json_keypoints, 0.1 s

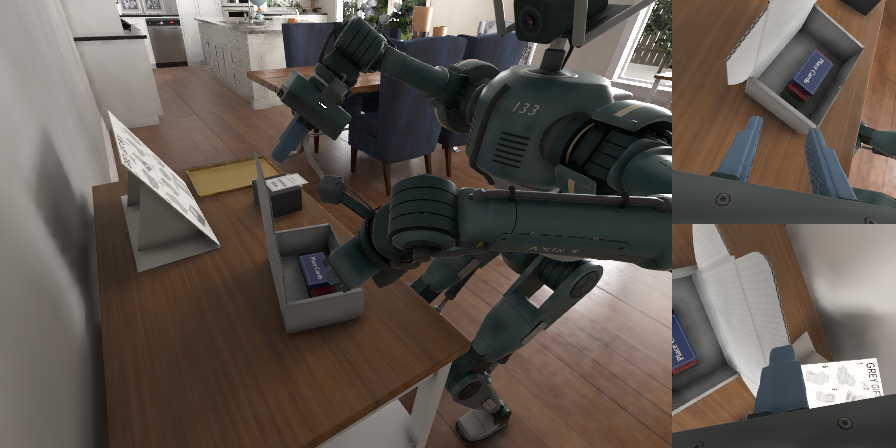R 588 39 323, 63 0 -77, 77 0 63, 0. L 534 231 219, 13 -62 -77, -90 -40 16, 41. Base. Camera 668 599 551, -26 -79 -55, -95 30 2
{"right": {"points": [511.8, 39.6, 416.1, 580.1, 39.0, 316.9, 595.6, 39.1, 329.6]}, "left": {"points": [517.5, 305.7, 311.8, 506.2, 219.2, 224.0, 560.9, 243.1, 214.3]}, "base": [0.0, 0.0, 0.000]}

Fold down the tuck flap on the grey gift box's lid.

{"right": {"points": [553.7, 40.2, 399.1, 623.1, 40.0, 300.7, 638.5, 40.0, 313.6]}, "left": {"points": [566.8, 298.1, 308.0, 547.0, 206.0, 227.8, 606.2, 217.7, 222.6]}}
